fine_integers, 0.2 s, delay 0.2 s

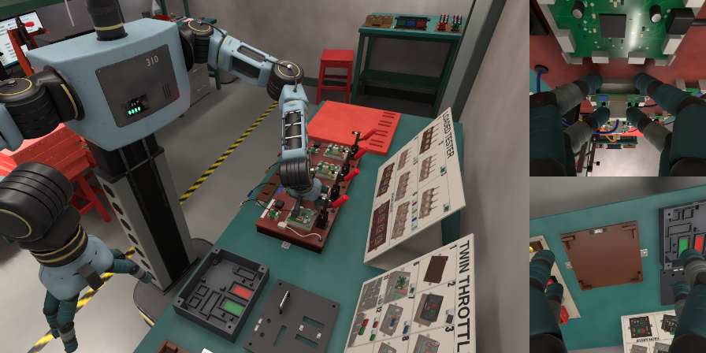R 418 -360 258, 0 0 -100, 0 100 0, 112, tips 19 -66 131, 19 66 131, -19 66 131, -19 -66 131. L 475 213 64, -9 57 -82, -99 -17 -1, 27, tips 19 22 131, 19 -22 131, -19 -15 129, -19 15 129. Base. Camera 787 -400 707, -48 60 -64, 81 59 -5
41758,-35974,25797,-4,-31397,-24,11170,1859,-6584,13116,1857,6569,13122,-1857,6569,13122,-1857,-6568,13122,47518,21333,6389,-20430,17170,6342,2713,1856,2179,13134,1857,-2154,13117,-1857,-1464,12872,-1857,1520,12906,0,0,0

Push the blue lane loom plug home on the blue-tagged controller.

41786,-35960,25776,-4,-31396,-18,11170,1859,-6583,13116,1857,6567,13123,-1857,6567,13123,-1857,-6567,13123,47533,21317,6317,-20440,17177,6329,2684,1856,2186,13130,1857,-2165,13111,-1857,-1303,12900,-1857,1323,12943,0,2,1
